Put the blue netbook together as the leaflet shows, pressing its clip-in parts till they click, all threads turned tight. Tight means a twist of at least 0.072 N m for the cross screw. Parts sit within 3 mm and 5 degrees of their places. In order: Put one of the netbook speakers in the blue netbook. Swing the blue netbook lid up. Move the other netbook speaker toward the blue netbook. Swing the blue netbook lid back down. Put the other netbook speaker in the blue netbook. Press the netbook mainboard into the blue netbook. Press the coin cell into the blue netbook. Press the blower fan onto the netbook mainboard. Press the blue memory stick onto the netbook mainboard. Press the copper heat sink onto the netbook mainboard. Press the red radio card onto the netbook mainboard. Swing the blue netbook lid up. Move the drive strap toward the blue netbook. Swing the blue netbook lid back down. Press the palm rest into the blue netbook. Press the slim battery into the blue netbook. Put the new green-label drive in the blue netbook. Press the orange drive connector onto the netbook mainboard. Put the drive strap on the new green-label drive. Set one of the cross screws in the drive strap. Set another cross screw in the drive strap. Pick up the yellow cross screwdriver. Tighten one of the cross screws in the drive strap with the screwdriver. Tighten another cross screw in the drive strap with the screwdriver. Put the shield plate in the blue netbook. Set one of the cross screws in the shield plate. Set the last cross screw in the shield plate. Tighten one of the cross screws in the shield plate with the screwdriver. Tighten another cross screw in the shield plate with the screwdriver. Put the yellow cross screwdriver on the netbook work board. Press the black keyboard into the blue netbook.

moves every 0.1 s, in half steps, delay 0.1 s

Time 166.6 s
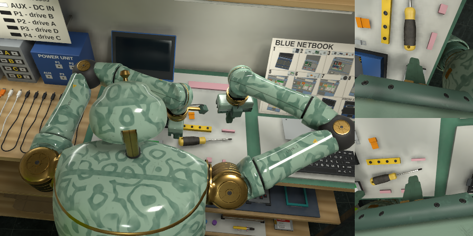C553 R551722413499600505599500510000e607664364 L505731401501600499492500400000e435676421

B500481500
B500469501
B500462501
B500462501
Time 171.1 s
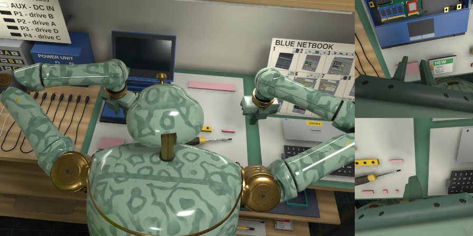C553 R571722412499600505599500510000e628664362 L455724419503600505590499457029e384668397

L425490507501476502500
L439490506500480500500
L458494505500486500500
L473496502
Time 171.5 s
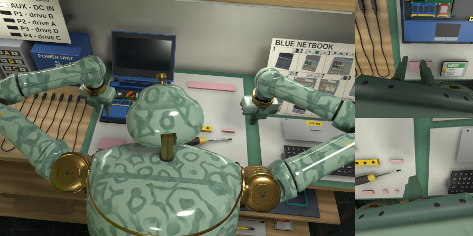C553 R571722411499600505599500510000e628664362 L438722421503600505597499474029e372672383

L487498500499498503500
hold
hold
hold
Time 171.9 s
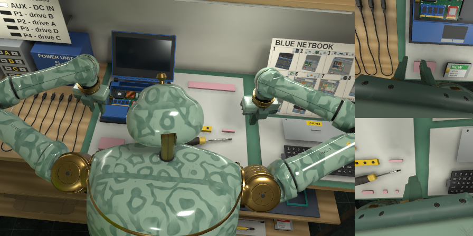C553 R571722412499600505599500510000e628664362 L436722421502600505597499476029e372672383

hold
L502498499
hold
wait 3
B499500500
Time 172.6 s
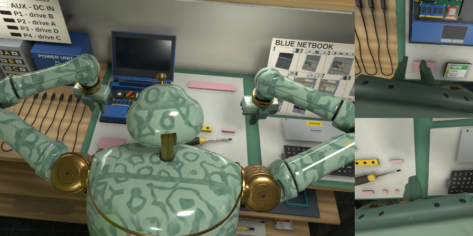C553 R571722412499600505599500510000e627664362 L436722421502600505597500475029e372672383

B498500500
B497500500
B496500500
B496500500
